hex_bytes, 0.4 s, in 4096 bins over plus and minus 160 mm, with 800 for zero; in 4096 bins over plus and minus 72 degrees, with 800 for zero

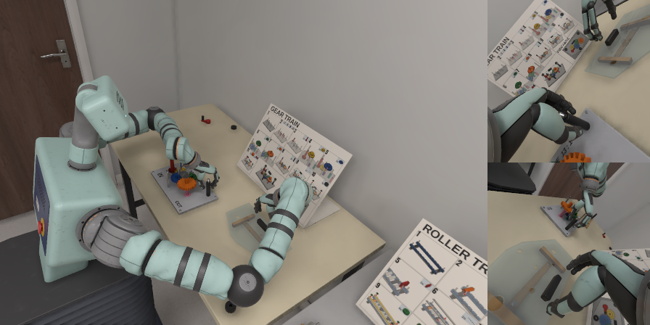R 122 740 722, 1 100 0, -56 1 83, 64, tips 13 1 105, 18 78 105, 3 78 105. L -78 748 872, 0 100 1, -92 1 -38, 21, tips 12 -22 104, 20 -56 105, 5 -56 105. Base. Camera 807, 4 59 81, 100 -7 0

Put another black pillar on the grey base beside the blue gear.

80080080080080080034B8008008008008008008008008007EC7F36BA800800800BC6800800800800800800800800800800800800
